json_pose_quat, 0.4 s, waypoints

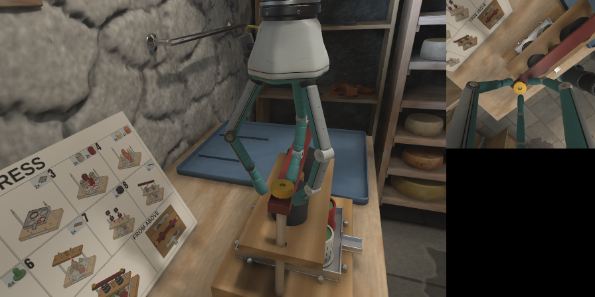R 468 289 234, 0 0 -100, -96 -27 0, 39, tips 0 -26 199, 22 13 199, -23 13 199. Base. Camera 428 622 453, 31 -85 -43, -95 -31 -6
{"arm": {"position": [0.468, 0.289, 0.234], "rotation": [0.001, 0.798, -0.602, 0.002], "gripper": 0.039, "thumb": [0.000, -0.026, 0.199], "index": [0.022, 0.013, 0.199], "middle": [-0.023, 0.013, 0.199]}, "base": [0.000, 0.000, 0.000]}

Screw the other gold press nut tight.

{"arm": {"position": [0.468, 0.290, 0.235], "rotation": [0.000, 0.986, -0.165, 0.000], "gripper": 0.011, "thumb": [0.000, -0.016, 0.199], "index": [0.012, 0.007, 0.199], "middle": [-0.012, 0.007, 0.199]}}
